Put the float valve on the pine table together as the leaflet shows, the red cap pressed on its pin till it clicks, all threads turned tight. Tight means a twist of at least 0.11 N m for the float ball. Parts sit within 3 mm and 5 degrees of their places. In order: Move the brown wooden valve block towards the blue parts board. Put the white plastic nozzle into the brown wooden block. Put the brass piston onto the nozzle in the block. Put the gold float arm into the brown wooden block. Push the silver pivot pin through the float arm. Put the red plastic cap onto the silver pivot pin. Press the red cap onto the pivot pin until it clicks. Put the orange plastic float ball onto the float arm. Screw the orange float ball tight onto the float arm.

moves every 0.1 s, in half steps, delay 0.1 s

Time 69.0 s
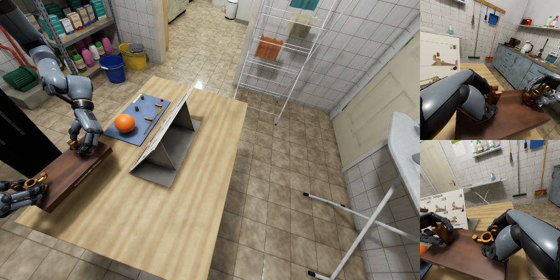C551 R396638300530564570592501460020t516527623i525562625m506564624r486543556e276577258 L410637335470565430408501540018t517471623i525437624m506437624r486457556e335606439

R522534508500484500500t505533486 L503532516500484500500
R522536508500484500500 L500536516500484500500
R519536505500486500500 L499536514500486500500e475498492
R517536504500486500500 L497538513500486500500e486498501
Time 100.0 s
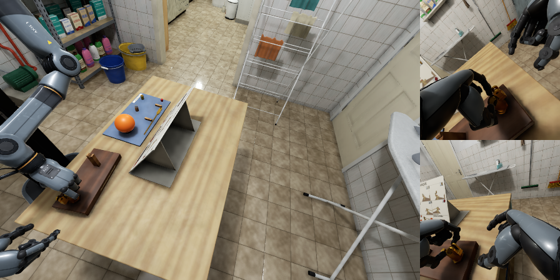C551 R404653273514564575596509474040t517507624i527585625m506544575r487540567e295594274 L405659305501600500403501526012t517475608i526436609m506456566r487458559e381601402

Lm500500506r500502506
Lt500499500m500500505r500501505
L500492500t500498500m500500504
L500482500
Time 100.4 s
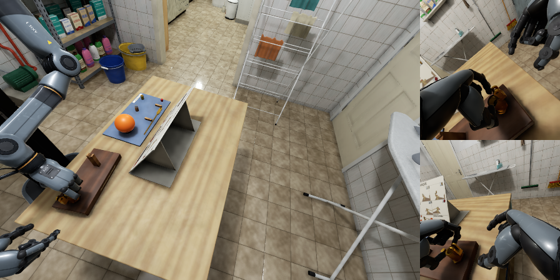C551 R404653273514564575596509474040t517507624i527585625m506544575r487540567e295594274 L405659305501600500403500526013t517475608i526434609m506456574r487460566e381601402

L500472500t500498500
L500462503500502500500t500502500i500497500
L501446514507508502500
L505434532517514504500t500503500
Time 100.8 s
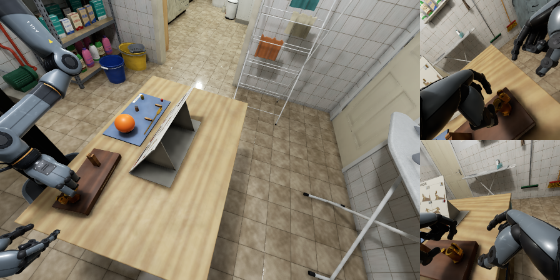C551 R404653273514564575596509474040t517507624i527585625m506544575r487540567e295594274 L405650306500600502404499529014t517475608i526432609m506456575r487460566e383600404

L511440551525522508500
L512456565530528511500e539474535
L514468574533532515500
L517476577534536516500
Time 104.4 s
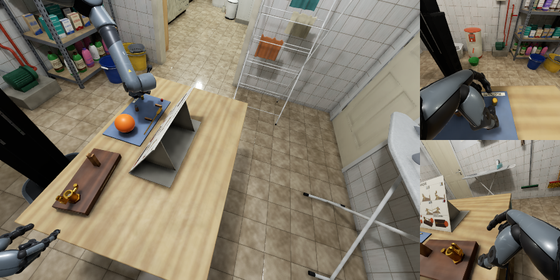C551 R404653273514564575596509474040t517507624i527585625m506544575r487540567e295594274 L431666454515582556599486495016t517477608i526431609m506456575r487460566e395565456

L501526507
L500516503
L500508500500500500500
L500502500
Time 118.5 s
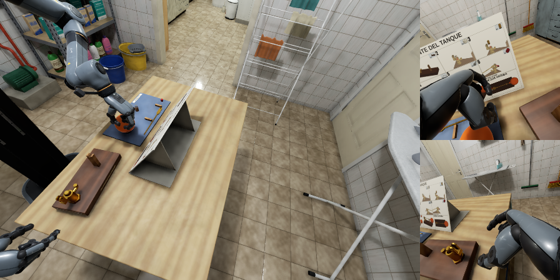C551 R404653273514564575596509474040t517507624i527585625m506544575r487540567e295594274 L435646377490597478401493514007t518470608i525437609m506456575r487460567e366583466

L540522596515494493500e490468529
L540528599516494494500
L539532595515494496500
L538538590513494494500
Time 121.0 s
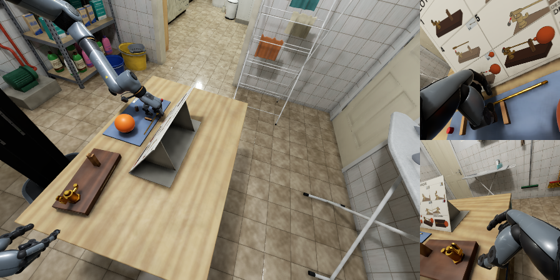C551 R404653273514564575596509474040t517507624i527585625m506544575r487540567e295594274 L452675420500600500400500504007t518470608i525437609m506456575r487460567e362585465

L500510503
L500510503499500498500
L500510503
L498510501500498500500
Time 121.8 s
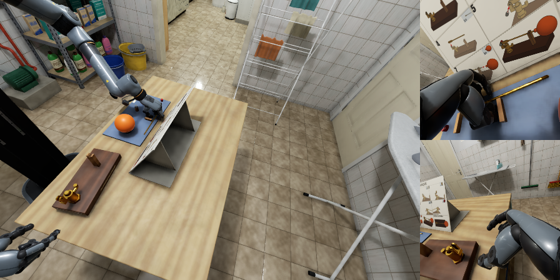C551 R404653273514564575596509474040t517507624i527585625m506544575r487540567e295594274 L452680421500600500400500503007t518470608i525437609m506456575r487460567e361588463

L500500500
hold
L500500500
hold
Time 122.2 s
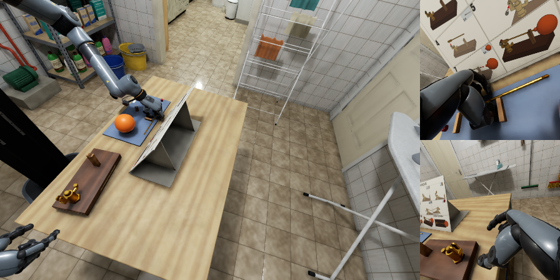C551 R404653273514564575596509474040t517507624i527585625m506544575r487540567e295594274 L452680421500600500400500503006t518470608i525437609m506456575r487460567e361588463

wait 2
Lt500498500i500503500
Lt500496500i500505500
Li500505500
L500502500t500497500i500505500
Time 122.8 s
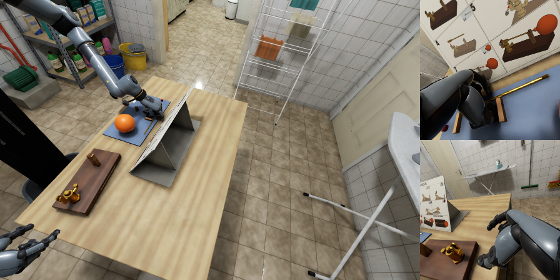C551 R404653273514564575596509474040t517507624i527585625m506544575r487540567e295594274 L452680421500600500400500503003t518467608i525441609m506456575r487460567e361588463

Lt500497500i500505500
Li500505500
Lt500497500i500505500
Lt500497500i500504500
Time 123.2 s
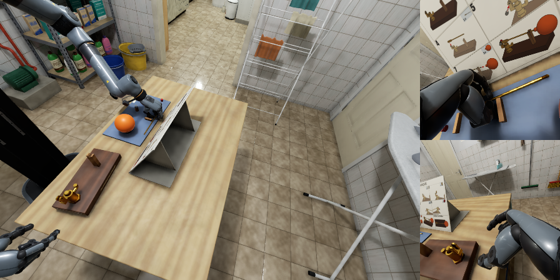C551 R404653273514564575596509474040t517507624i527585625m506544575r487540567e295594274 L452680421500600500400500503000t518464608i525446609m506456575r487460567e361588463

Lt500501500i500501500
Lt500498499i500502498m500500499r500500499
L498502501t501497498i500503497m500500497r500500497
hold
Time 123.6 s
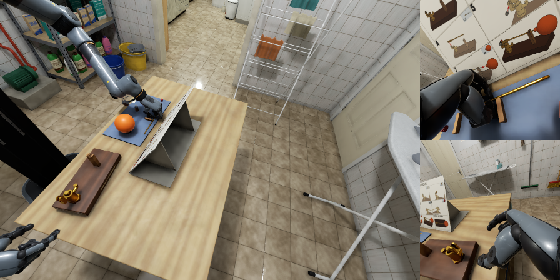C551 R404653273514564575596509474040t517507624i527585625m506544575r487540567e295594274 L452680421500600500400500503000t517464607i524448609m506456575r487460567e361588463

L500500500t500496499i499504498m500500497r500500497
Lt500496499m500500497r500500497
Lm500500497r500500497
Lm500500497r500500497
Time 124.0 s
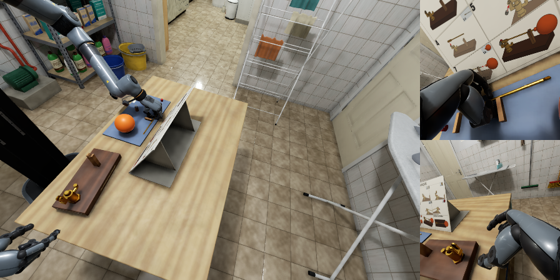C551 R404653273514564575596509474040t517507624i527585625m506544575r487540567e295594274 L452680421500600500400500503000t517463607i524448609m506456571r487460563e361588463

L500498500
L500494500i500505497m500500497r500500497
L500490500
L500486500
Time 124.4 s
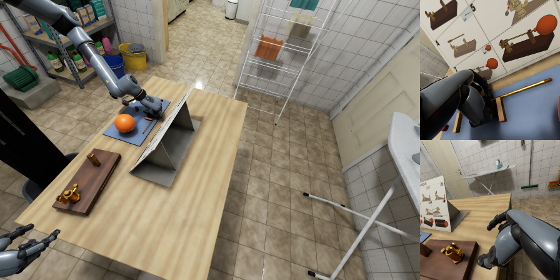C551 R404653273514564575596509474040t517507624i527585625m506544575r487540567e295594274 L452679421500600500400500503000t517463607i524448609m506456567r487460559e361587463

L500482500m500500497r500499498
L500476500
L497452497501504502500
L495426491504508502500m500499499r500499499
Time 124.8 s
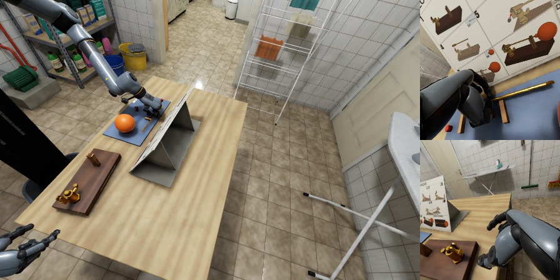C551 R404653273514564575596509474040t517507624i527585625m506544575r487540567e295594274 L452674421500600500400500503000t517463607i524448609m506456564r487459557e361584467

L491412479511514501500
L485408463514522501500e530434530
L481418451518530503500e542432523
L478430445524534504500
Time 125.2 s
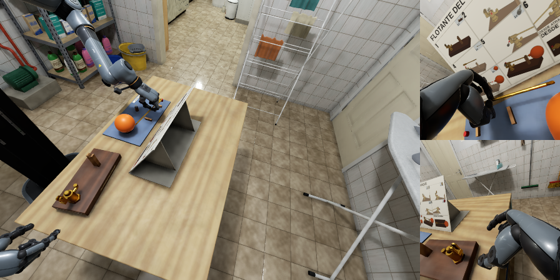C551 R404653273514564575596509474040t517507624i527585625m506544575r487540567e295594274 L450655415500600509401499516000t517463607i524448609m506455564r487458556e367570473

L477444444525536505500
L477450444524540504500
L474458443525540502500
L474464443525540502500
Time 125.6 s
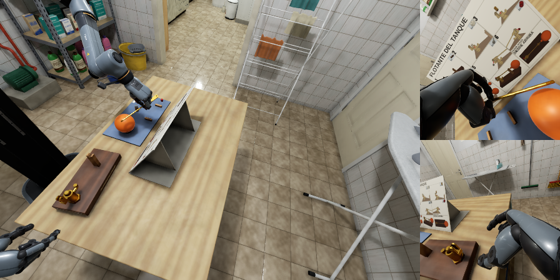C551 R404653273514564575596509474040t517507624i527585625m506544575r487540567e295594274 L445643404503596526410491542000t517463607i524448609m506455564r487458556e376562472

L475470441524540504500
L476474442524540504500
L474478443523540502500
L473480442523540502500
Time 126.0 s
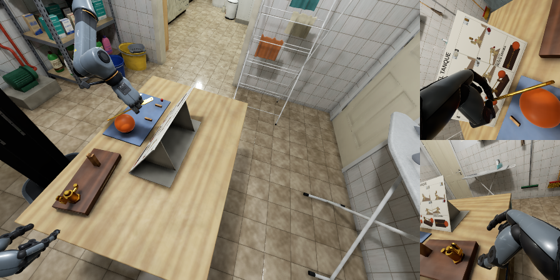C551 R404653273514564575596509474040t517507624i527585625m506544575r487540567e295594274 L440637392513590542427480565000t517463607i524448609m506455564r487458556e385561467

L473484442523540502500
L473486442523542502500
L473488445521542501500
L473490445521542501500
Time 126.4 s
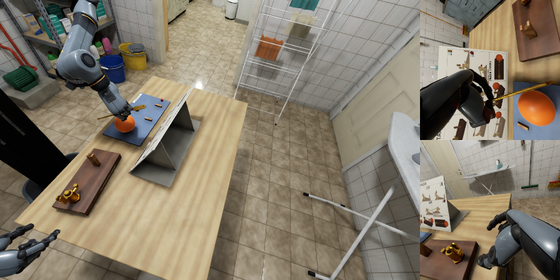C551 R404653273514564575596509474040t517507624i527585625m506544575r487540567e295594274 L435633379527582551450466580000t517463607i524448609m506455564r487458556e392566459

L473492445521540501500
L473494445521542501500
L473496445520542502500
L473498445520542502500
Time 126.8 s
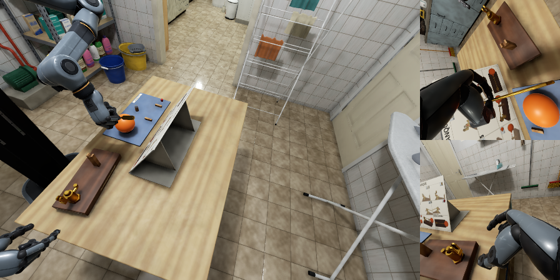C551 R404653273514564575596509474040t517507624i527585625m506544575r487540567e295594274 L429631367543573552477453585000t517463607i524448609m506455564r487458556e398571449

L473498445520542499500
L473500445520542499500
L474502446518542500500
L472502448518542500500
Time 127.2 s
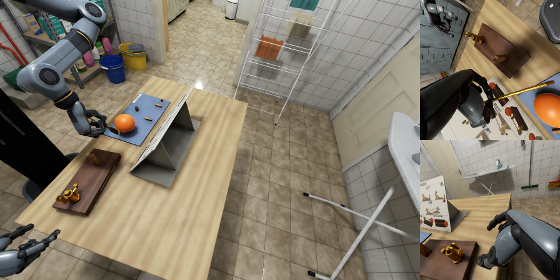C551 R404653273514564575596509474040t517507624i527585625m506544575r487540567e295594274 L424631355560565547504440580000t517463607i524448609m506455564r487458556e402574437

L472504448518544500500
L472506448517544499500t502496499r500499500
L474508449517544499500
L475510448517544499500e515498446
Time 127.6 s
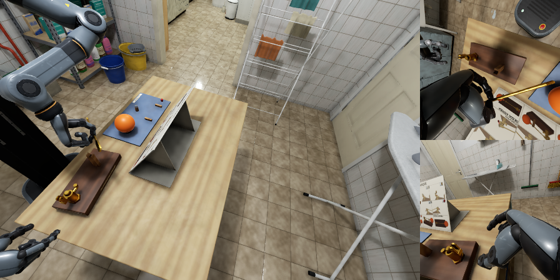C551 R404653273514564575596509474040t517507624i527585625m506544575r487540567e295594274 L418632343574559533528429565000t517463607i524448609m506455564r486457556e406576426

L475512448517542499500
L475514448517544499500
L475516451514544499500
L475520451514544499500
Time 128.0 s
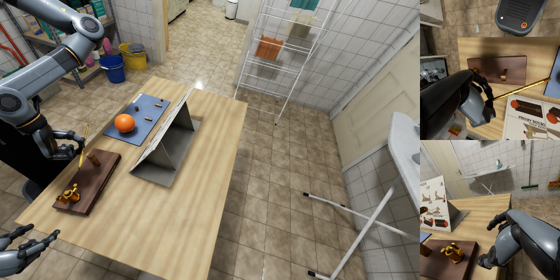C551 R404653273514564575596509474040t517507624i527585625m506544575r487540567e295594274 L414635331583555514544421543000t517463608i524448609m506455564r486457556e408576414

L479522455514540499500
L481524461512534498500
L483526467509528498500
L487528472507524499500
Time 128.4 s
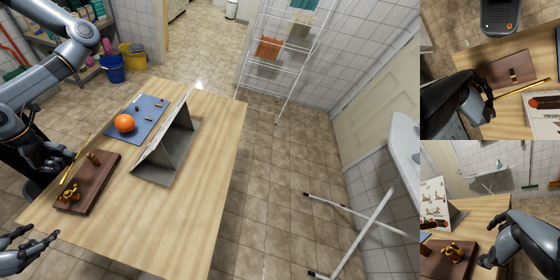C551 R404653273514564575596509474040t517507624i527585625m506544575r487540567e295594274 L409640321585552496552417521000t517463608i524448609m506455564r486457556e408577405

L491528479506518501500
L494526487503512500500
L498520494502508499500
L499514498
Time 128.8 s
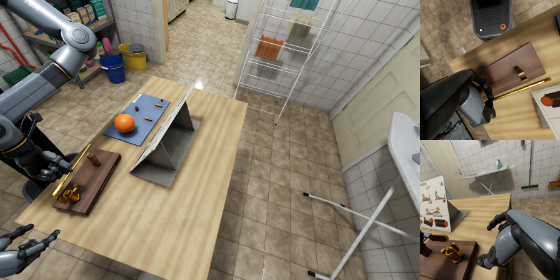C551 R404653273514564575596509474040t517507624i527585625m506544575r487540567e295594274 L407646316584552488553416511000t517463608i524448609m506455564r486457556e406578402

hold
L498502501
hold
hold
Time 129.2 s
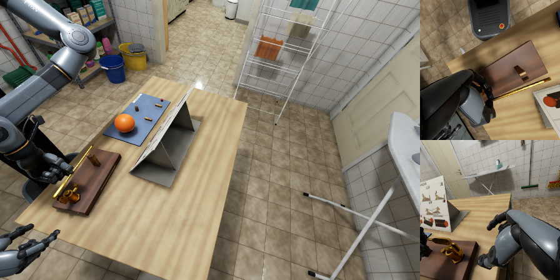C551 R404653273514564575596509474040t517507624i527585625m506544575r487540567e295594274 L407648316584552487553416510000t517463608i524448609m506455564r486457556e406578402

L500498500
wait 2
L498500501502494512500
L498502501504490520500
L498504501504492517500
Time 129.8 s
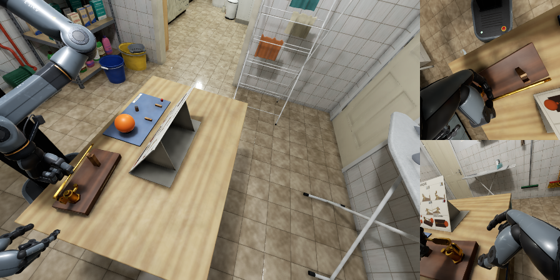C551 R404653273514564575596509474040t517507624i527585625m506544575r487540567e295594274 L407648316581558491559420511000t517463608i524448609m506455564r486457556e406578402

L498506501
L500508500
L500508500
L500508500
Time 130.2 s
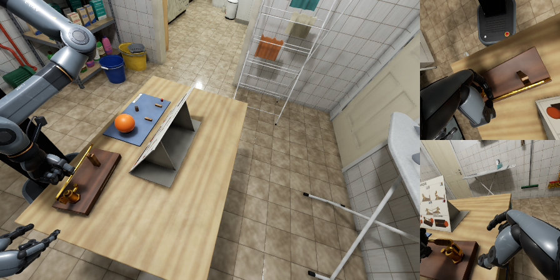C551 R404653273514564575596509474040t517507624i527585625m506544575r487540567e295594274 L407650316579561493562422511000t517463608i524448609m506455564r486457556e406578402

L501508502499500498500
L501506502499500486500
L501506502494500471500
L498506501494500464500
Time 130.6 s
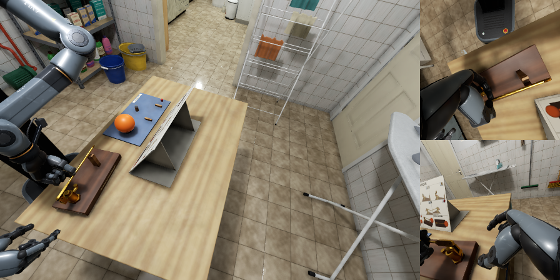C551 R404653273514564575596509474040t517507624i527585625m506544575r487540567e295594274 L407651316585552491553416513000t517463608i524448609m506455564r486457556e405580401

L497506503494502464500
L497506500494502464500
L497508500495502463500
L496510501495502463500
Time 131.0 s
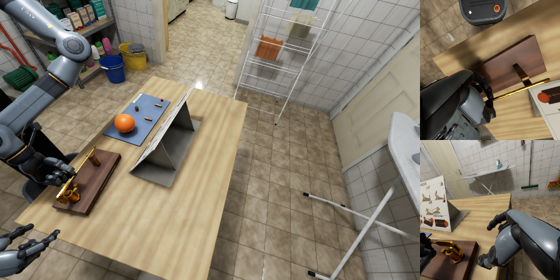C551 R404653273514564575596509474040t517507624i527585625m506544575r487540567e295594274 L407652316596527489528406517000t518463608i524448609m506455564r486457556e401584398

L496510501493502467500
L496506501495500478500
hold
hold
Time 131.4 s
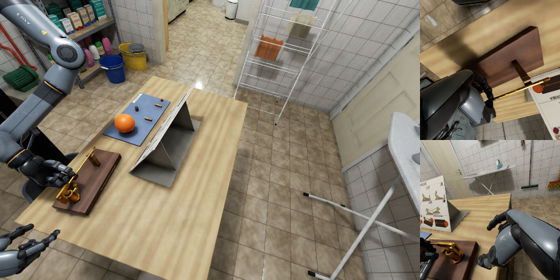C551 R404653273514564575596509474040t517507624i527585625m506544575r487540567e295594274 L406652316599510488512403520000t518463608i524448610m506455564r486457556e398587395

L501500502
hold
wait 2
L500502500500502503500
L501504502
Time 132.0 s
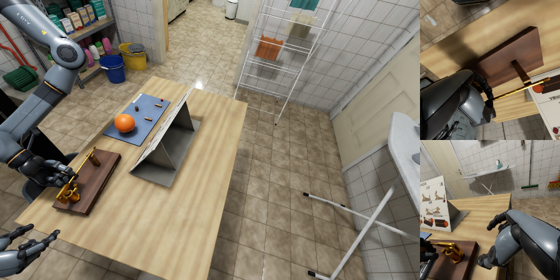C551 R404653273514564575596509474040t517507624i527585625m506544575r487540567e295594274 L407653317599511487514403520000t518463608i524448610m506455564r486457556e399586395

L503504503500502503500
L501506502497502503500t501497499i499506496
L500506500
L500506500
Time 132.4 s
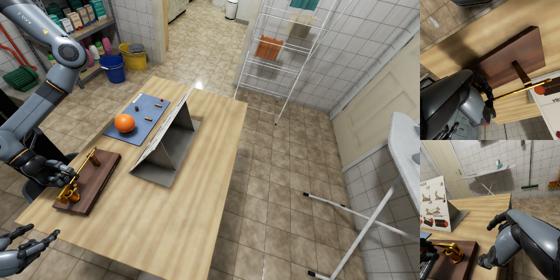C551 R404653273514564575596509474040t517507624i527585625m506544575r487540567e295594274 L407654317598512486515403521000t517463608i524448609m506455564r486457556e399586396

L500506500
L501506502t501498499i500505497
Lt500499500i500501499
L501502502501500502500t500501500i500499500
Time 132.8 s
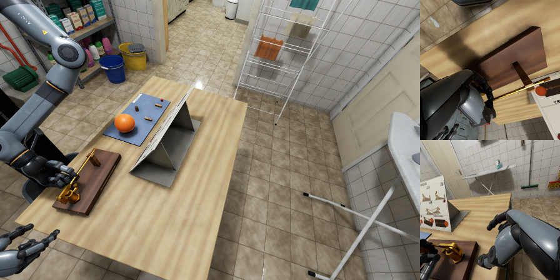C551 R404653273514564575596509474040t517507624i527585625m506544575r487540567e295594274 L407655317598512486515403521000t517464607i524448609m506455564r486457556e399587396

Li500498500
Lt500502500i500497500
Lt500502500i500496500
Lt501506500i501492500m500500502r500501502
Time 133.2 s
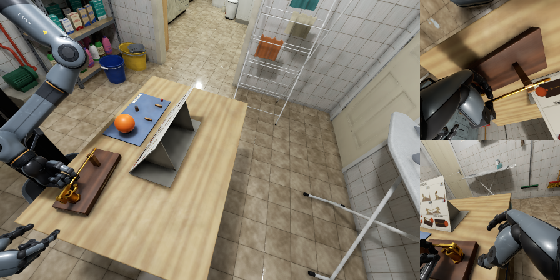C551 R404653273514564575596509474040t517507624i527585625m506544575r487540567e295594274 L407655317598513486516403521000t517466607i525445609m506455564r486457556e399587396

Lt501510500i501491500m500501505r500501505
Lt500508501m500502507r500501505
Lt499502500m500501507r500501505
Lt499498500m500500506r500501505
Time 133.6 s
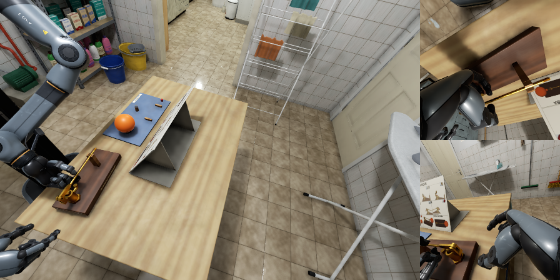C551 R404653273514564575596509474040t517507624i527585625m506544575r487540567e295594274 L407655317598513486516403521011t517474608i525437609m506457570r487458562e399587396

L493500501t500497500r500501504
L486500501r500501503
L475502505m500500501
L468498505m500500501
